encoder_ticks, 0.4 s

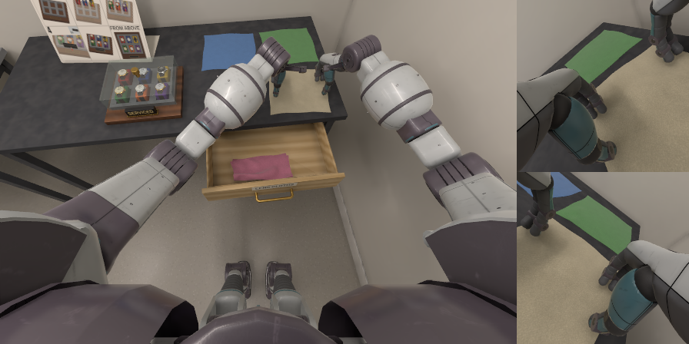R joints 43 36 -37 83 37 -59 17, 790 -269 873, 2 1 -100, 98 17 2, 55, tips 21 20 153, 30 95 155, 6 96 155. L joints 46 6 -44 78 8 -72 38, 780 -76 871, 2 -1 -100, -100 9 -2, 55, tips 21 -20 153, 30 -96 154, 6 -96 154. Torso joints 566. Base. Head 0 66. Camera 90 0 1522, 41 0 -91, 0 -100 0
2541,2455,1626,2998,2467,1373,2247,55,21,20,153,30,95,155,6,96,155,2577,2117,1545,2934,2138,1225,2483,55,21,-20,153,30,-96,154,6,-96,154,566,0,0,2048,2048,2798

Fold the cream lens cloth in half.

2539,2449,1623,2985,2464,1381,2243,55,22,20,154,30,95,155,6,95,155,2572,2115,1544,2924,2133,1239,2485,55,21,-21,153,30,-95,154,6,-95,154,566,0,0,2048,2046,2798
